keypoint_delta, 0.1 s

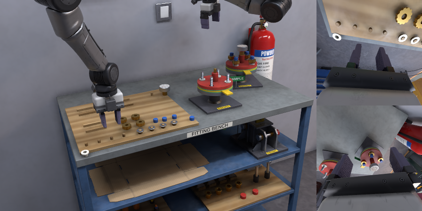R 240 318 1628, 7 99 14, 61 -16 78, 94. L -194 509 998, 0 100 0, 93 0 37, 39. Base. Camera 609, -2 42 91, 100 6 0

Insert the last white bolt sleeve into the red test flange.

R500500500 L455515472500500500500500500 B500500500
